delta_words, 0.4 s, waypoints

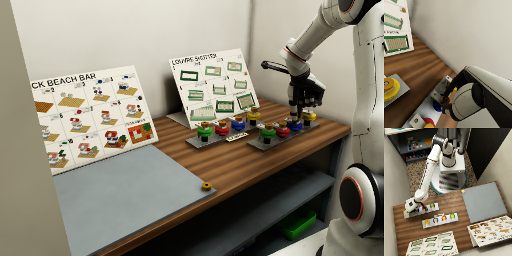R 400 431 1066, 0 100 0, 66 0 75, 9, tips 18 45 177, 26 88 178, 9 63 99, -14 59 88, -31 58 80. Base. Camera 1330, 0 41 91, 100 1 0

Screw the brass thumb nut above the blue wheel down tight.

R up 1 open 5t504496500i496504500m500500500r500500500l500500500 B500500500
